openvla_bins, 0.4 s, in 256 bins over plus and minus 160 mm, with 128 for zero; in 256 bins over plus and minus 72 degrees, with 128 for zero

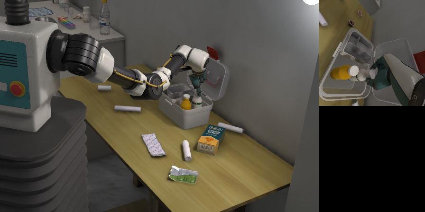R 168 -63 1947, 25 83 49, -20 -45 87, 13, tips 16 28 124, 16 67 125, 6 45 63, -10 43 56, -22 42 51. Camera 965, 4 -89 -46

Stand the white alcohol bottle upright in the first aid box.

127 139 133 129 128 128 0 128 128 128 128 128 128 128 128 128 128 128 128 128 128 128
